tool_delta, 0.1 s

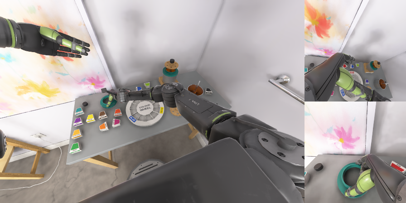R -319 582 458, -65 75 -10, -17 -1 99, 59, tips 15 -5 125, 16 94 126, 6 44 69, -10 40 61, -21 39 55. L -229 163 351, 85 48 22, 40 -31 -86, 96, tips 15 12 123, 21 -106 124, 4 -106 125, -13 -107 122, -28 -104 102. Base. Camera 607, 0 80 60, 100 0 0

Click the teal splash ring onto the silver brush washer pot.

R503500498500500500485t501529501i501474500m500500498r500500498l500500499 L500500500 B500500500
